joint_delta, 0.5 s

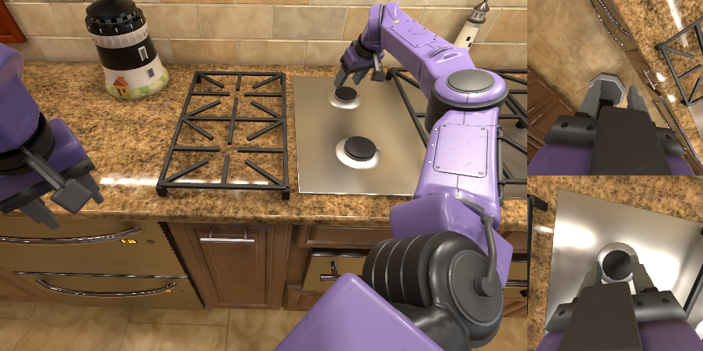R joints 118 75 50 44 87 77 144, 497 -762 66, 34 -14 -93, -37 -93 1, 53. L joints 133 15 74 96 90 98 -136, 445 -19 219, 19 0 -98, -1 -100 0, 48. Torso joints 744. Camera 106 -53 542, 47 -44 -76, -69 -73 0

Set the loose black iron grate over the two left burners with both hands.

R568480477581410552447479 L465505451619298278659500
